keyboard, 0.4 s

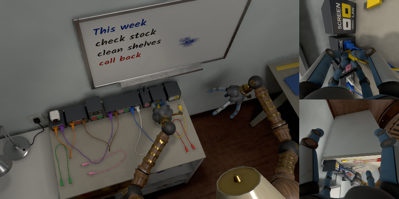R 532 1660 870, -50 86 -6, -52 -36 -77, 195, tips 0 -110 179, 109 0 179, 0 109 179, -109 0 179. L 130 1696 866, -15 58 80, 80 55 -25, 19, tips 0 22 178, 17 0 175, 0 -17 175, -22 -3 178. Base. Camera 1755, 4 88 47, 100 -4 0

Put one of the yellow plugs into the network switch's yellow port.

L> a1 w5 x15
